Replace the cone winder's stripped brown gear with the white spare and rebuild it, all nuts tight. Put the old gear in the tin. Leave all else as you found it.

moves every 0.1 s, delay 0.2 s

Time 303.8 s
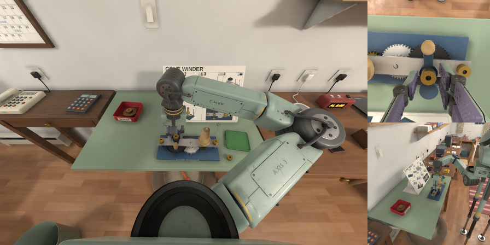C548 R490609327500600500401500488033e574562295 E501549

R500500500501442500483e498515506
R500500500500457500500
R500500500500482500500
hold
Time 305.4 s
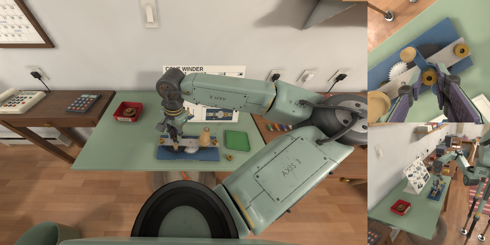C548 R490609327500600500426500567022e573548290 E501549

R500500501500559500500e500500500
R500500501500560500500e500502501
R500500501500559500500e499498500
R500500501500560500500e500501501
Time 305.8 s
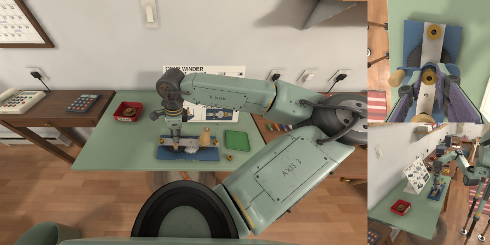C548 R490609326500600500504500600022e573547290 E501549

R500500501500560500500e499496499
R500500501500559500500e500499499
R500500501500558500500e500499499
R501500500500560500500e500500500
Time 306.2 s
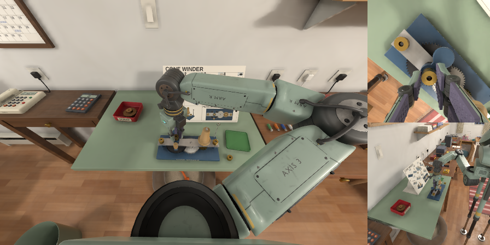C548 R490609327500600500580500560022e573547290 E501549

R501500500500559500500e500502501
R501500500500559500500e500499499
R501500500500559500500e500501500
R501500500500559500500e500498499
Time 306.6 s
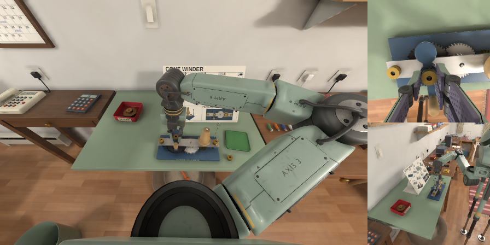C548 R490609327500600500597500477022e573547290 E501549

R500500500500560500500e501501500
R500501500500560500500
R500500499500555500511e496482492
R500500499500534500500
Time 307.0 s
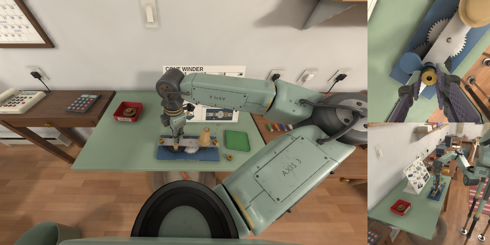C548 R490609327500600500543500410022e573547290 E501549

R500500499500508500500
R501500500500477500500
R500500500500453500500
R500501501500443500500
